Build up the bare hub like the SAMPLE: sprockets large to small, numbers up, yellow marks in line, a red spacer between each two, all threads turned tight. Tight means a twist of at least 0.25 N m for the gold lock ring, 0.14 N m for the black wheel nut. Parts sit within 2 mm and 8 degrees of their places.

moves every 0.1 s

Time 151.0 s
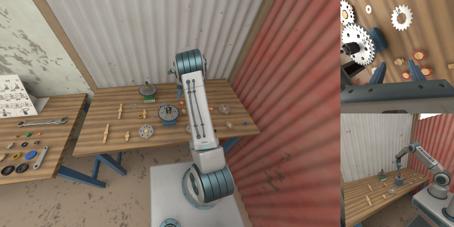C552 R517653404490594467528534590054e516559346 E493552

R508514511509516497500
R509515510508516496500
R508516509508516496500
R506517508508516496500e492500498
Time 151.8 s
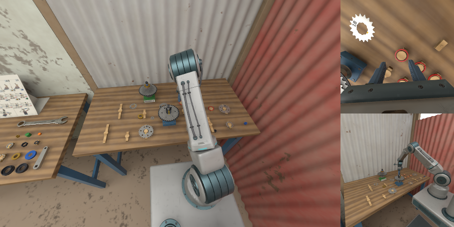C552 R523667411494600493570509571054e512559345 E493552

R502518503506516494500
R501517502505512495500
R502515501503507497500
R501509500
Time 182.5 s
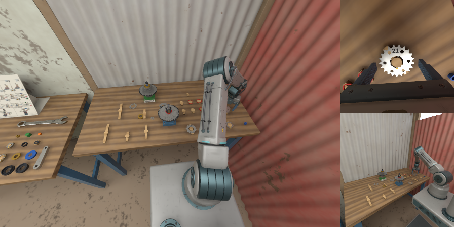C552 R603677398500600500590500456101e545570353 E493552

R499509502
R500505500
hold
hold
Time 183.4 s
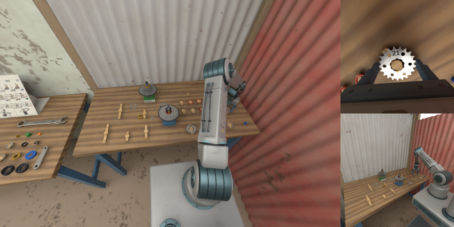C552 R603679398500600500590500457087e546571354 E493552

hold
R500497500
R500486500500499500500
R498472499500498499500
R493459498500496499500
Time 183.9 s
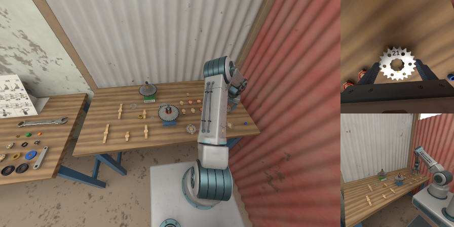C552 R603674397500600500591500458087e545568352 E493552

R486451497500494499500e481470484
R479450495499493499500
R471453492499493499500
R464459490499493499500
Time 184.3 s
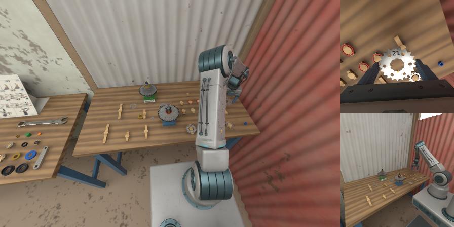C552 R595654395502600500594498467087e536554344 E493552

R458464489500493499500
R454469489500493499500
R452473489499493499500e469476471
R451477488499493499500e470479471
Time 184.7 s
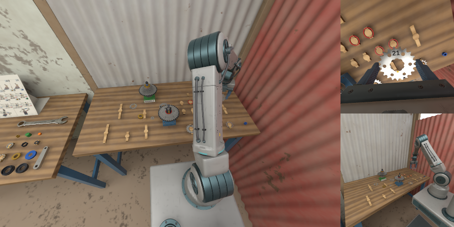C552 R576641391503600500597497476087e524542332 E493552

R449481487499493499500
R448483487500493499500
R447486487500493499500
R447488487499493499500
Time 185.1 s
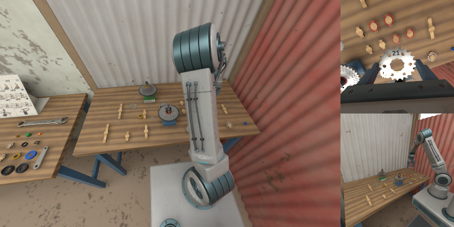C552 R555634386505600500599495486087e514534318 E493552

R446491487499493499500
R446493487500493500500e484490473
R446495486500493500500
R445497486500493499500
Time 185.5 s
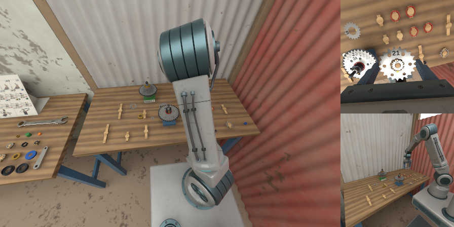C552 R532631380506600500600494496087e507529307 E493552

R445499487500493499500
R445503487500493499500
R447507487500493499500
R451513488500493500500
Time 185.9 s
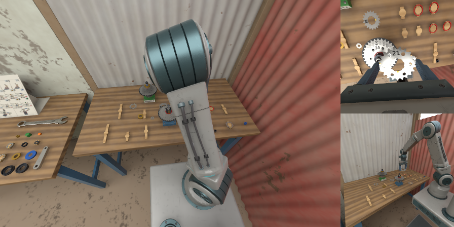C552 R510632375508600501599492506087e502528299 E493552

R458520489500494500500e479507497
R475527493500496500500
R490531497
R500527501
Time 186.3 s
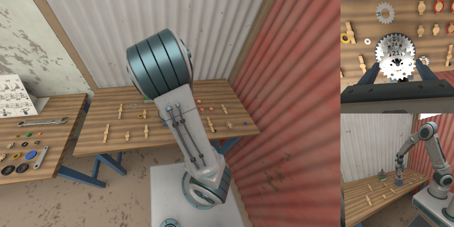C552 R498642372509600501599491513087e495532301 E493552

R501520501
R500510500
R500503499
hold
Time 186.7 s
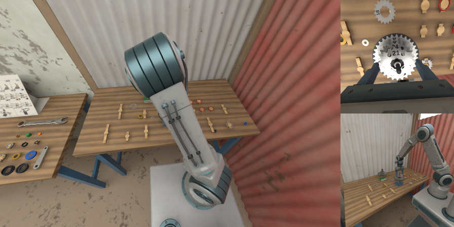C552 R498648372508600502599492513087e493534303 E493552

hold
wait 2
R500500501
R499502502
R499503502499500499500
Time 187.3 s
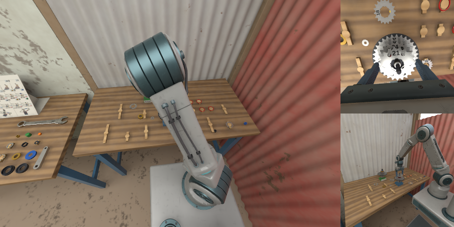C552 R498648372508600502599492513087e493534304 E493552

R499503500500500498500
R499502499
R500502498
R502501499
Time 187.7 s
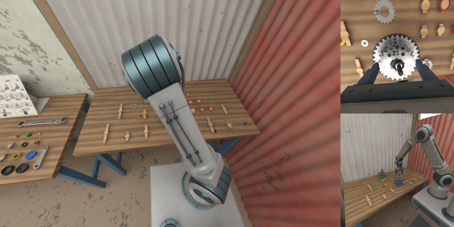C552 R498649372510599502599490512087e491535304 E493552

R503501500
R504500500
R503501501
R503501502
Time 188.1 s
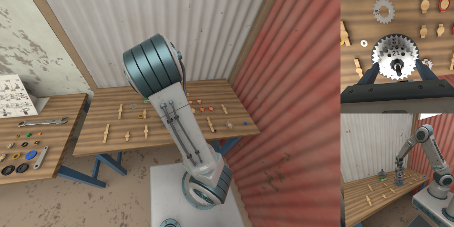C552 R499650372510600502599490513087e492535304 E493552

R501500502499500501500
R501500503499501502500
R501500503500501504500
R501501503501500505500
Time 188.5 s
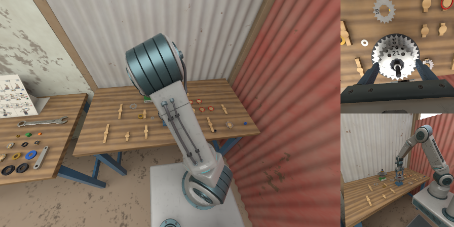C552 R499650373507600500599493512087e493535306 E493552

R501502502500500506500
R500503502500500505500
R500504502
R500505501
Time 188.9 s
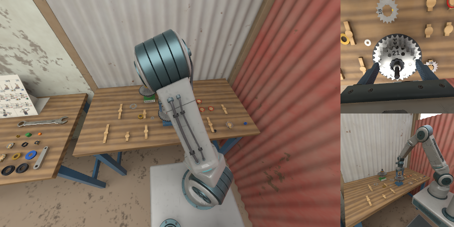C552 R498651373500600500599500512087e496534308 E493552

R500506501
R500507501
R500506501
R500506501
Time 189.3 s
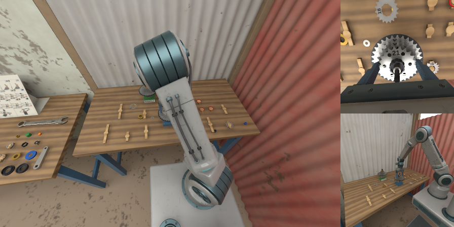C552 R498654373500600500599500512087e496535309 E493552

R500506500
hold
hold
R500502500500500500513
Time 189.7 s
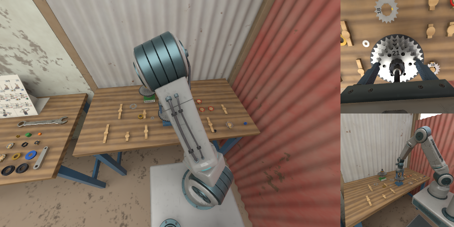C552 R498655373500600500599500512087e495535310 E493552

hold
hold
hold
R500498500
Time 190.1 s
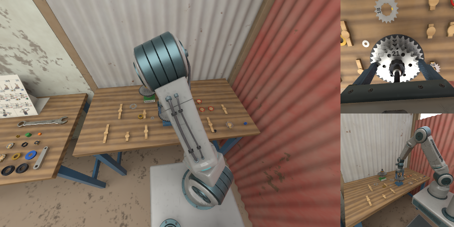C552 R498655372500600500599500512100e495536310 E493552

R500488500
R500475502
R501467510
R502467521500500500460
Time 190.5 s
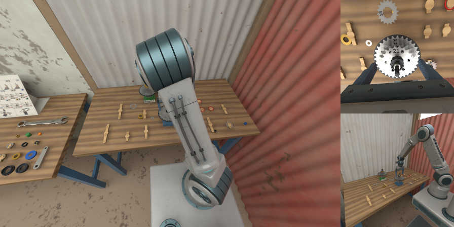C552 R498647374500600500599500512100e498533306 E493552

R508479535499500500460e498508514
R516492545499500500462
R523504549
R527510548
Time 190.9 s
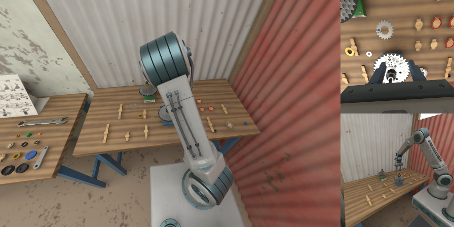C552 R504641391500600499599500512054e498538316 E493552

R531515544
R532518542
R535521539
R536524536
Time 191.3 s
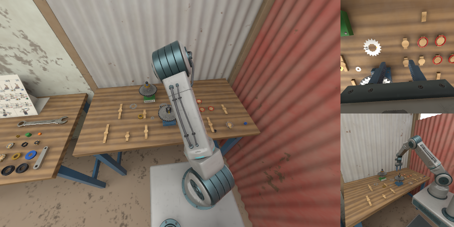C552 R517648408500600499599500512054e502549333 E493552

R537527531e516530533
R537530527e517530530
R536533519e518527526
R533535509e518522521
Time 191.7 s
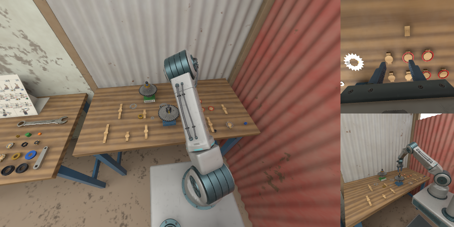C552 R533661419500600499599500512054e510562346 E493552

R525532497e512513512
R516527488e507505505
R509521487e503502502
R504516491e501503502
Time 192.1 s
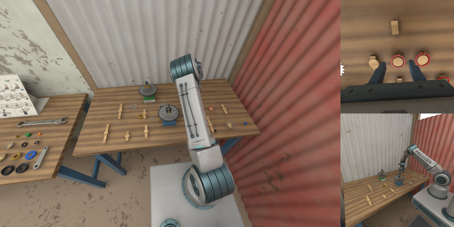C552 R541672417500600500599500512054e513565349 E493552

R501509496
hold
hold
hold
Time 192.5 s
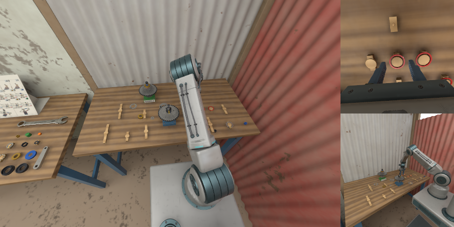C552 R541675416500600500599500512054e513566350 E493552

R499505500
R499510499
R500512499
R501508500
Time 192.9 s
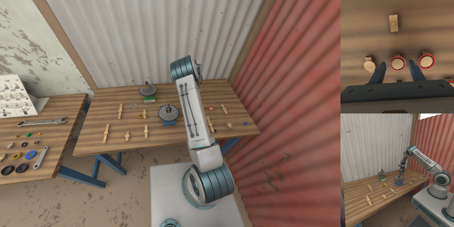C552 R541678415500600500599500512054e513567350 E493552

R500504500
hold
hold
hold
R501500500500500500475
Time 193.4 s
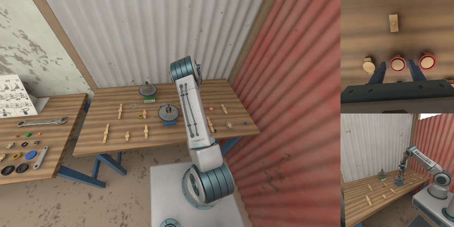C552 R541679415500600500599500512054e513568351 E493552

hold
hold
hold
R500498500
R500487500501500500500
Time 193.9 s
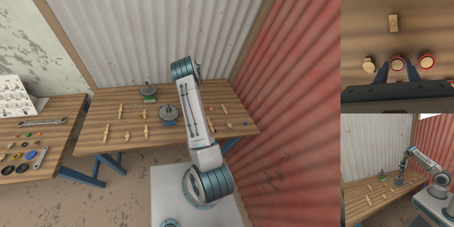C552 R541678415500600500599500512041e514568351 E493552

R500473499
R497458495
R492451491500500499500
R486450485500500498500e484469472
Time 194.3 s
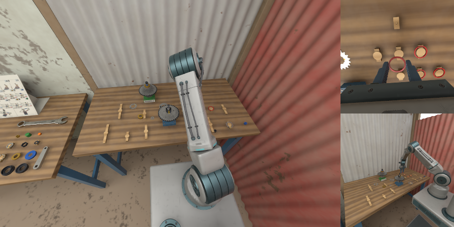C552 R539661413501600501599499512041e512558344 E493552

R480452480500500498500
R475457475500500498500
R472462471500500498500
R469468467499500498500
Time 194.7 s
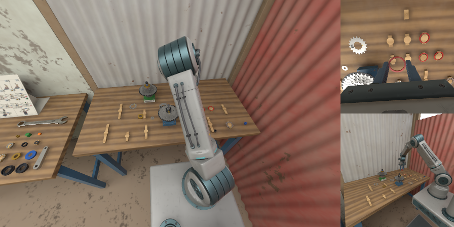C552 R528644402503600502599496512041e505545329 E493552

R466473465499500498500
R464478464500500498500
R463482463500499498500
R462487462
